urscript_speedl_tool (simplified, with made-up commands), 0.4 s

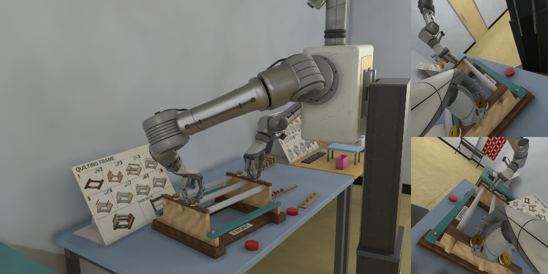R 205 556 1675, 2 100 0, -74 2 -67, 20, tips 15 32 134, 26 68 136, 7 67 135, -11 47 60. L -64 556 1406, -1 100 1, -85 0 -53, 20, tips 15 -31 134, 26 -67 135, 7 -68 135, -12 -47 60. Base. Camera 739, -1 22 98, 100 3 0

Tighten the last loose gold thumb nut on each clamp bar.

right: speedl(in_tool([0.001, 0.003, 0.000, -0.01, 0.01, 1.79]), a=5)
right: rq_move(243)
right: set_thumb([0.000, 0.000, 0.000])
right: set_index([0.000, 0.000, 0.000])
right: set_middle([0.000, 0.000, 0.000])
right: set_ring([0.000, 0.000, 0.000])
left: speedl(in_tool([0.001, -0.001, -0.001, 0.01, 0.00, 1.82]), a=5)
left: rq_move(241)
left: set_thumb([0.000, 0.000, 0.000])
left: set_index([0.000, 0.000, 0.000])
left: set_middle([0.000, 0.000, 0.000])
left: set_ring([0.000, 0.000, 0.000])
set_base([0.000, 0.000, 0.002])
